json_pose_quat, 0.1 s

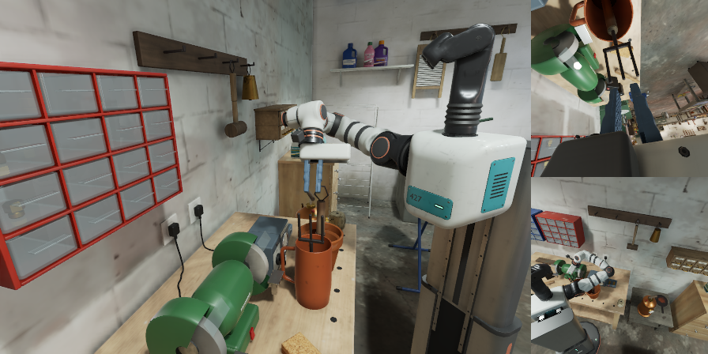R 338 -176 366, 29 41 -86, -81 59 1, 18. Camera 688 414 612, -35 -89 -30, -93 37 -4
{"arm": {"position": [0.338, -0.176, 0.366], "rotation": [0.231, -0.435, 0.862, 0.122], "gripper": 0.018}}

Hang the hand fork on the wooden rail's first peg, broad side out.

{"arm": {"position": [0.338, -0.176, 0.347], "rotation": [0.230, -0.435, 0.862, 0.122]}}
